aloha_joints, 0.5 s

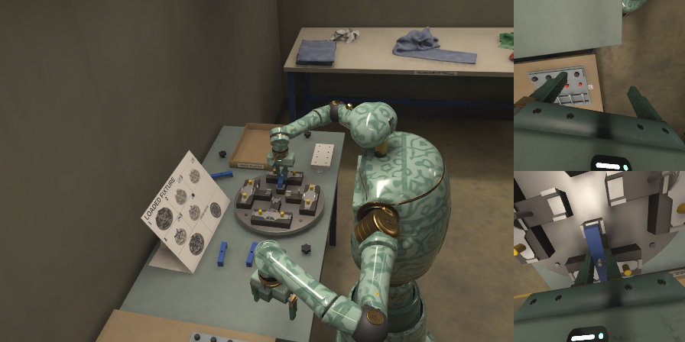R joints 87 57 -84 106 -132 107 -75, 478 -292 918, 0 -1 -100, 100 0 0, 20. L joints 132 94 -107 121 -133 133 -131, 341 451 1045, 0 0 -100, -94 34 0, 110. Torso joints 302. Base. Camera 106 1190 2126, 25 -76 -61, -97 -24 -9
[2.308, 1.649, -1.872, 2.116, -2.315, 2.318, -2.286, 1.00, 1.511, 0.991, -1.473, 1.847, -2.306, 1.860, -1.306, 0.18, 0.302, 0.000, 0.000, 0.000]

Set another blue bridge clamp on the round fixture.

[2.308, 1.649, -1.872, 2.116, -2.315, 2.318, -2.286, 1.00, 1.519, 0.991, -1.472, 1.848, -2.304, 1.867, -1.310, 0.33, 0.302, 0.000, 0.000, 0.000]
